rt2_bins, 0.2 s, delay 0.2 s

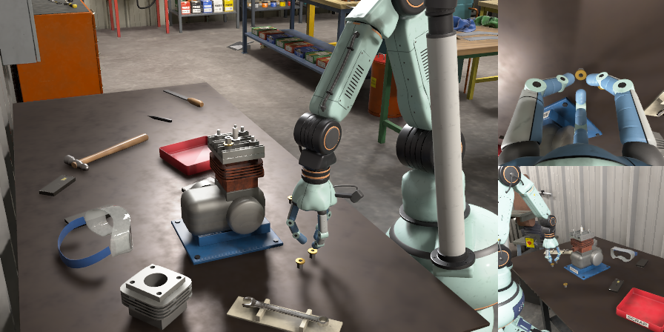R 179 249 48, 0 -1 -100, 34 94 0, 22, tips 0 -20 146, 15 9 146, -16 9 146. Base. Camera -63 1305 711, 32 -85 -41, -94 -35 0

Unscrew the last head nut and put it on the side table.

0 136 128 162 128 128 63 217 128 128 128 128 129 128 128 128 128 128 128 128
